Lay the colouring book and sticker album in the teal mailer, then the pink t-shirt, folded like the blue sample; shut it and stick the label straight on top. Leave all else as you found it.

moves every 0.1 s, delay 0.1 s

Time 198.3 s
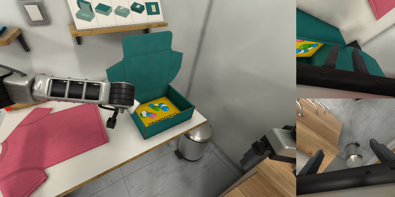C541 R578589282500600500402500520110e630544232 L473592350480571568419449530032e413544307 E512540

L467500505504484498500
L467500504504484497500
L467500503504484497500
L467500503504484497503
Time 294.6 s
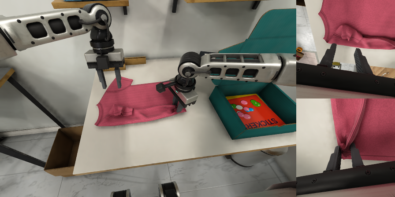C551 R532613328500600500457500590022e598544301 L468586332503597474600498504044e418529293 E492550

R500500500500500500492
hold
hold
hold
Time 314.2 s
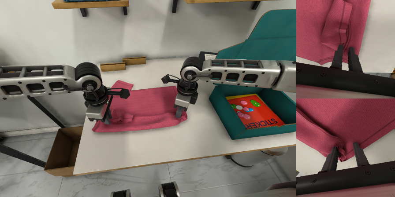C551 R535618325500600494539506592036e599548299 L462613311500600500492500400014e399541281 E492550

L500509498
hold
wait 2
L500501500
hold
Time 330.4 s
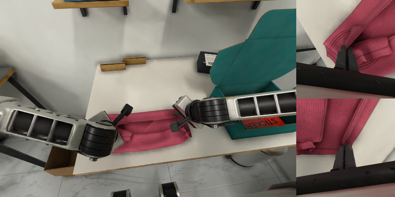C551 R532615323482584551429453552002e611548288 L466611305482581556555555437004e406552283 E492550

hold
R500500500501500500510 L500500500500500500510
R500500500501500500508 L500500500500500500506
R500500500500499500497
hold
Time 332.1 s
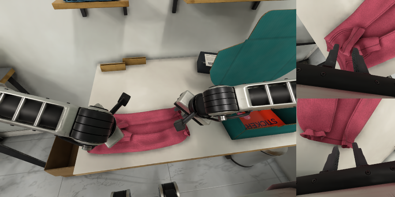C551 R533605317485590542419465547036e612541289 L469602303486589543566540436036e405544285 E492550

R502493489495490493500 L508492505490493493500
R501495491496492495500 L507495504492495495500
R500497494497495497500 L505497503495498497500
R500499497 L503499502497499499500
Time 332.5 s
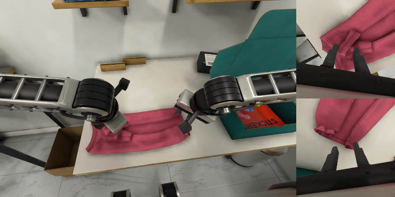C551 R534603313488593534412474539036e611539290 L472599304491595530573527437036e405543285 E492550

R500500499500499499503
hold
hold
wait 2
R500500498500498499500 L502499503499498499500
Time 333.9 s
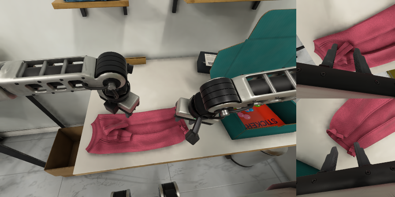C551 R534605307493596528402488516039e608538293 L480598313493598517587514453039e413545289 E492550

R499508492498488495500 L519500511495488496500
R500510493498489496500 L521501510495488497500
R500512494499489496500 L522502509495488498503
R500511495499490497500 L524503509495488498500
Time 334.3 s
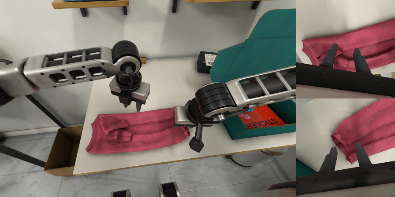C551 R534608304496597524400496499042e606538295 L488598318496600508595506470039e422546293 E492550

R499508496499493498500 L526504510495488498500
R499505498 L528505510495488498500
L529506508495488499500
R500500500500500500500 L530507507496488499500
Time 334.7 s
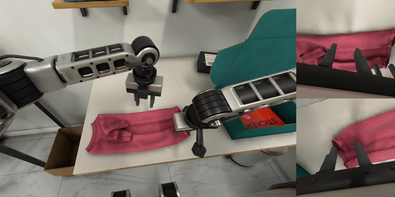C551 R533612302497597523401499488042e605539296 L500600323498600499599502488042e434548296 E492550

L531508506496488498500
L532510504496490499500
L533512502498493500500
L531513501499495500500
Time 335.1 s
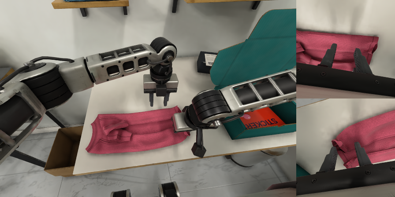C551 R533612302497597523401500488042e605539296 L514604325500600491600500505042e450550296 E492550

L526513500500496500500
L520512500500497500500
L515509500
L508504500500499499500
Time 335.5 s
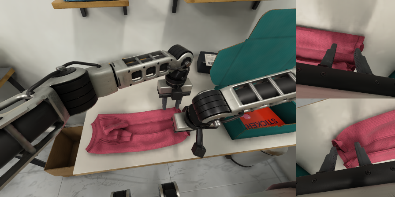C551 R533612302497597523401500488042e604539296 L525610325501599490599501512042e463551294 E492550

hold
L500500500
hold
hold
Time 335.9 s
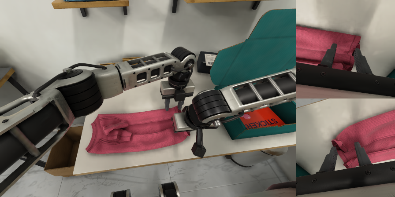C551 R533612302497597523401499488042e605539296 L527611325502599490599500513042e465551293 E492550

hold
R500502499 L500503501
R500505499 L501507501
R500507499 L501508501
R500507499500499499500 L501508501
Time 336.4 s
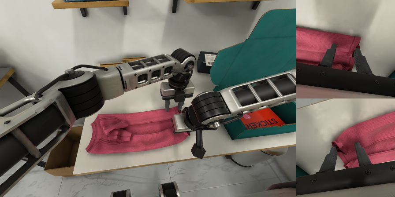C551 R533613302497597523401500488042e604540296 L528613325502599490599500513042e466552293 E492550

R499506499 L501508501
R500506498499500500500 L501507501
L501504500
R500501500500500500500
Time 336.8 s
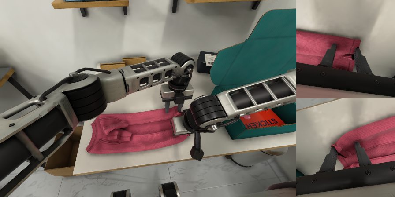C551 R533616301497598522401500487042e604542297 L528616326501599490599500513042e467553292 E492550

hold
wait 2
R500501500 L500501500
L500503500
R500501501 L500504500
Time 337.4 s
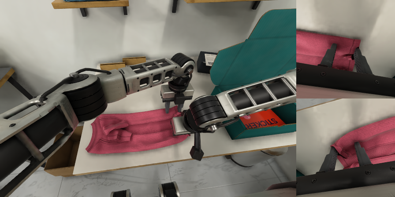C551 R533616301497597522401500487042e603542297 L528616326502599490599500513042e467553292 E492550

R500501501 L500503499
R500501500 L500503499
R500501500 L500503500
R500501500
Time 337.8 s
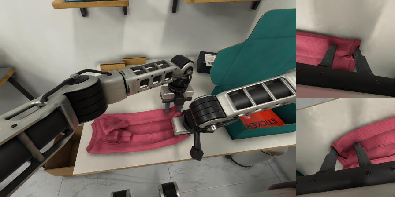C551 R533617302497597522401500487042e603542297 L528617326502599490599500513042e467554292 E492550

R500501500500500500490 L499502500500500501490
R498501500500500500490 L498502499500500501490
R497501500500500500493 L497502499500500500490
R496501500 L495503500500500500493
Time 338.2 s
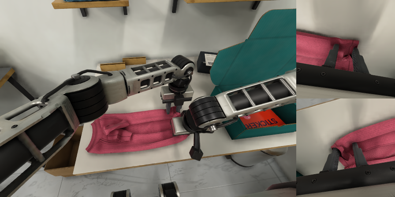C551 R533617302497597522401500487032e603542297 L528617326501600490599500513032e467554292 E492550

R496501500500500500493 L495503500500500500490
R496501500 L495502499
R496502500500500500493 L495503499499500500490
R496502500 L495503500499500501490
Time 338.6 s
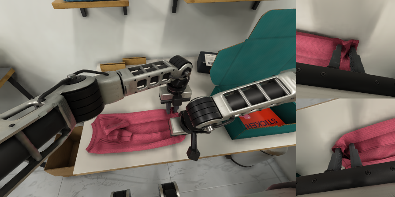C551 R531617302497597522401500487019e601543298 L526618325502600490599500513020e465554293 E492550

R496501500500500500496 L495503500500500501496
R496502500 L494504499
R496502499500500500495 L494504499
L495503500
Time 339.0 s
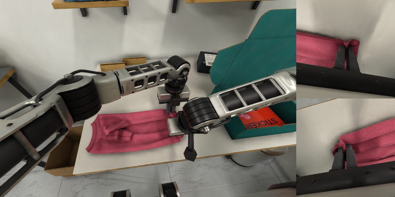C551 R529618302497597522401500487006e599544300 L525618325501600490599500512006e463555293 E492550

R499502500
R499502500 L497504500
hold
hold
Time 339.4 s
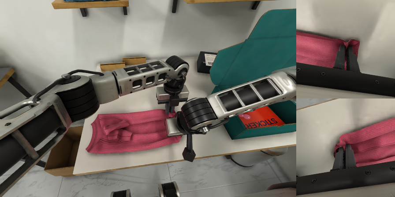C551 R529618301497597523401500487003e598544300 L524618325501600490599500512006e462555293 E492550

hold
hold
R498496500 L496498500
R495489500499500500500 L493491500499499500500
R491482499 L491483499500499498495
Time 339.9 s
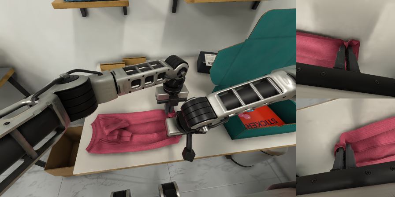C551 R528616301497597522401500487003e598544300 L523617325501599490599500513005e461555293 E492550

R489478498500500499500 L489478498500500498500
R487478498 L487478498500500498500
R485480498500500499500 L486479498500500498500
R483480498 L484480498500500498500
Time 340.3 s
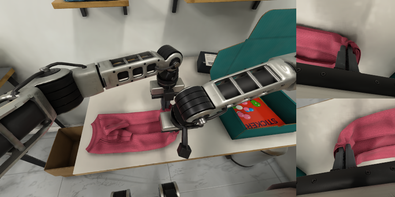C551 R523607300498598522401501487003e594540304 L518608324504599490599497513004e453552295 E492550

R482481498500501499500 L484481498500500497500
R482482498 L483482498500500497500
R482484498500500498500 L482484498500500497500
R484487498 L485487498500500497500
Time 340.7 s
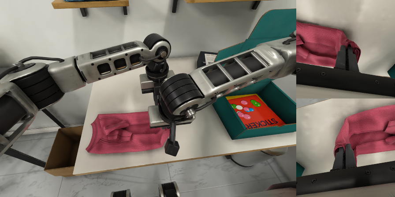C551 R515598299500598522401502487003e584536309 L510599323509599491599493513004e442550296 E492550

R487491498 L488490498
R494495499 L494495499500501499500
hold
R500500500
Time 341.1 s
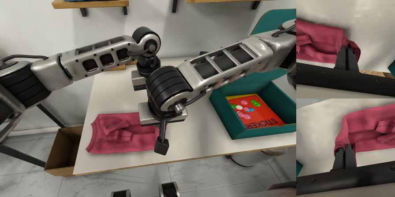C551 R510595299501598522401504487003e577534311 L506596323511599491599490513004e436548296 E492550

hold
L500500500
hold
R498498500 L498498500
R494495499 L495494499500500499500
R489491498500500499500 L491489498500500498500
R485488497501500498500 L487486498500500497500
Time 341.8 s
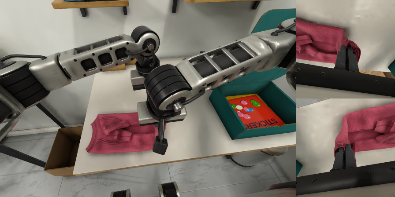C551 R509594298501598522401503487003e576534312 L505594322512599491599490513004e434548296 E492550

R481486497 L483484497500500496500
R478485496 L479484497500500496500
R476486496500500499500 L477485497501500496500
R475487496500500498500 L476487496501500496500
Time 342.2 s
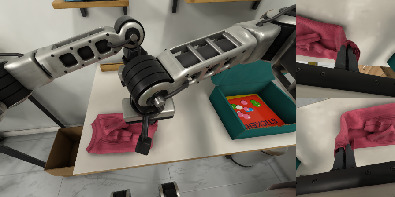C551 R501588297502597523401505487003e566531314 L498588321517598491598484513004e425547294 E492550

R473490496500500498500 L474491496500500496500
R472497496 L473497496500500496500
R472502497501500499500 L473502497500500495500
R472505497501500499500 L473505496500500496500
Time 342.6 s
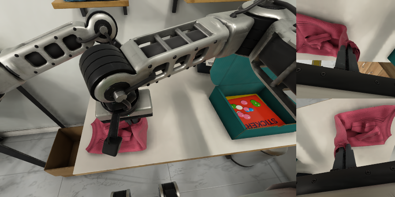C551 R489584295505597523401508487003e551528314 L486584319523597493597478513004e413547289 E492550

R473507496500500499500 L473507496500500496500
R474510496500500499500 L475510496500500496500
R475513496500500499500 L476513497500500496500
R476516496500500499500 L477516497501500496500
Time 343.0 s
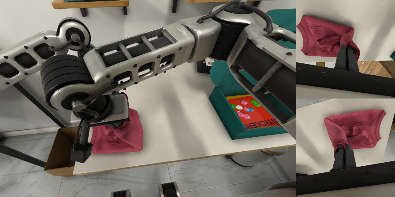C551 R476588293507597524401511488003e535530311 L473588317530595493595471513004e399551278 E492550

R478518497501500499500 L479518497501500497500
R480520497 L481520497501500497500
R483521498500499499500 L483521498500500497500
R486520498 L486521498500500498500
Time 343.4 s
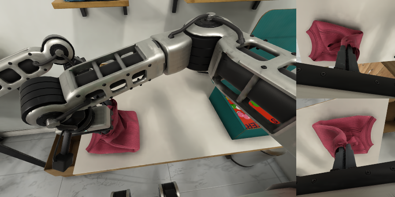C551 R467595292509597524402512488003e528534309 L465595316534594494594467512004e393553272 E492550

R490518498 L490518499500500498500
R493514499 L493514499
R496509499500500500500 L496509499
L499504500
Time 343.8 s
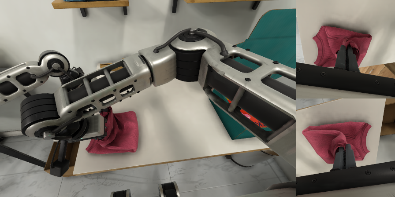C551 R462603291510597524402513487003e523538306 L460603316537593494593464512004e391556267 E492550

R500501500 L500501500
hold
hold
L500500500500500499500
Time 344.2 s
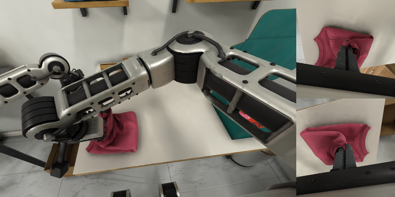C551 R462604291510597524402513487003e522538306 L460604316537593494593464512004e390557266 E492550

hold
hold
R500502500500501499500 L499501500501500497500
R499504499 L498503501501500494500
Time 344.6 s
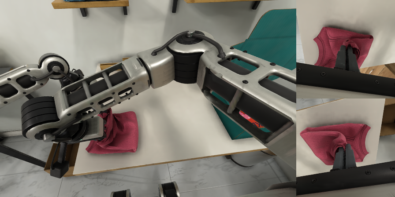C551 R462604291510597524402513487003e522538306 L460604316538592494592463512004e390557266 E492550

R498506497500500499500 L497505501501500492500
R498506497500500498500 L497507501502500491500
R498507497 L497507501502500490500
R498507497500500499500 L497507501501500490500
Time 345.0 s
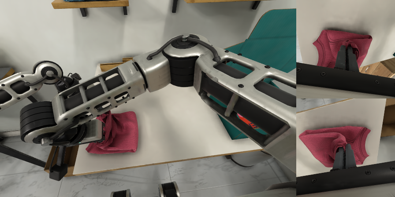C551 R461607290512596524402516488003e520540304 L458607316551586496586450511004e387559260 E492550

R498507497500500499500 L497507501501500490500
R498507497 L496506501502500490500
R499506498500500499500 L497505501502500491500
R499504499 L498504501501500493500
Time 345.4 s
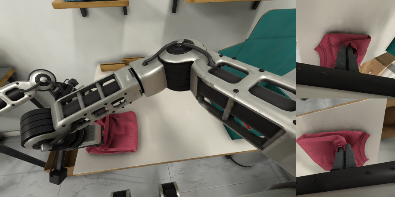C551 R460610289513596524402517488003e518541303 L457609316562579498579439510004e386561256 E492550

R500503499500500499500
R500501499
hold
hold
hold
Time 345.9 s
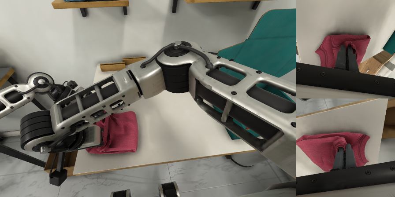C551 R460611289514596524402518487003e517542302 L457610316565576498576436510004e386562255 E492550

hold
hold
L501500499
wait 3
R499500500500500500510 L499501500500500500510
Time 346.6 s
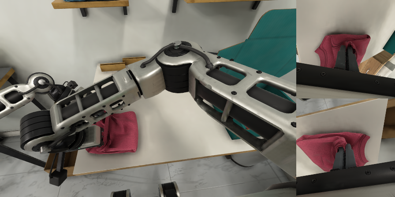C551 R460611289514596524402518487003e517542302 L457610316565576498576436510004e386562255 E492550

R498501500500500500513 L499501500500500500512
R497501500501500501500 L498500500
R497500500501500502500 L496499500
R498497499500500503500 L495497500
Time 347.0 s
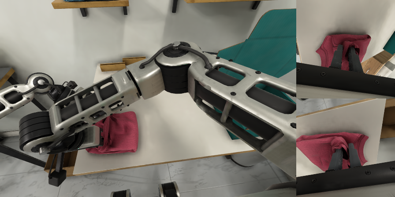C551 R459611289513596525402517488016e517542302 L456610316565576498576436510016e386562254 E492550

R499493500 L495495500
R499490500500500502500 L494492500
R499487500499500503504 L492490500500500499503
R500485500 L490489501
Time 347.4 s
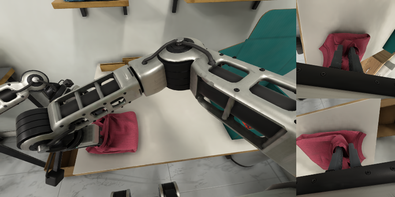C551 R459608288510596525402513487019e518540303 L454607316565576498576435510017e385561254 E492550

R501483502500500502506 L490489501
R504482503498500503500 L491487500
R510483505496501504508 L491486500500500501500
R517486509494501504500 L493487500499500504500
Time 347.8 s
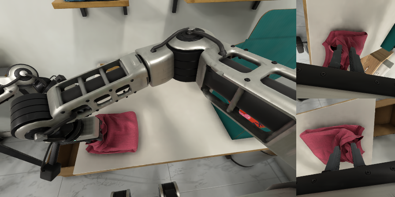C551 R461599290505598521401507488034e524536307 L449601316565576498576435510019e382558252 E492550

R523490512493500503508 L495488500499500508500
R528495515492500503500 L497490500499501509500
R531499516493500503506 L499493500498501509500
R530502515494500502500 L500496501499500507500
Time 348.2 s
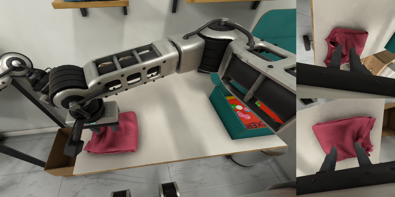C551 R471596295500599511401502487048e536536312 L447597316556583497582444510019e382555254 E492550

R525504513495500500500 L500497500500500505500
R518504510496500499500
R513503507
hold
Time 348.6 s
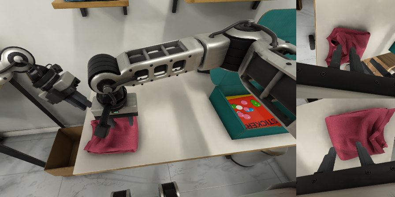C551 R481598300499600504401500487048e551537314 L447596316551586496586449510019e383554256 E492550

R502500501499500500503
hold
hold
hold
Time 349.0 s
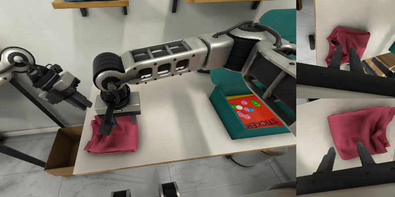C551 R482598301499600503401500487051e553538314 L447596316551586496586449510019e383554256 E492550

hold
R503503501500500502496
R507507503499500504492
R509511505498500507500
R509514504497500508496
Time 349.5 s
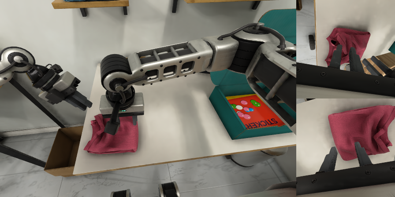C551 R484600302495600502401495487043e556539314 L447596316551586496586449510019e383554256 E492550

R508516504497500508500
R507518504498500509500
R507521504498500509500
R506522503498500508500
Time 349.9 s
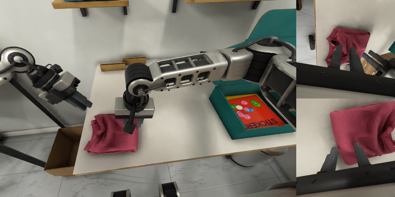C551 R487607304482598499403481488039e567545312 L447596316551586496586449510019e383554256 E492550

R503520502499500505500
R500516501500500503497
R500509500
hold
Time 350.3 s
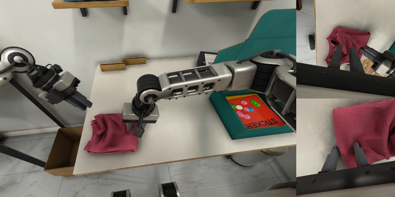C551 R489615304475597497404474488036e573551310 L447596316551586496586449510019e383554256 E492550

R500500500
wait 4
R500501500
R500502500
hold
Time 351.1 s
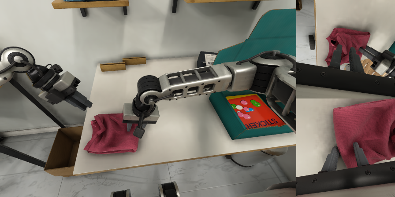C551 R489616304475597497404475488036e574551310 L447596316551586496586449510019e383554256 E492550

R500501500
R500501500
R500501500
R500501500
R499501500500500500490
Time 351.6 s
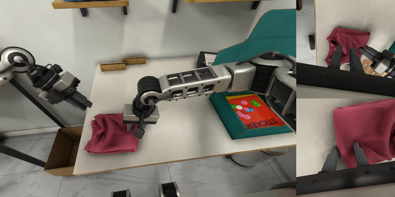C551 R489616304475597497404475488036e574552310 L447596316551586496586449510019e383554256 E492550

R498501500500500500490
R498501500500500500490
R498501500
R498501499500500500490
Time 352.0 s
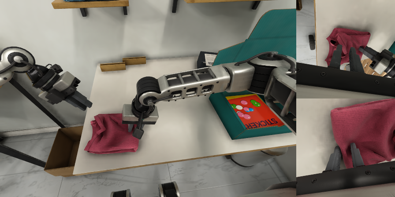C551 R488617304475597497404474488021e573552310 L447596316551586496586449510019e383554256 E492550

R498501499500500500490
R498501500500500500497
R497501500
R497501499500500500495
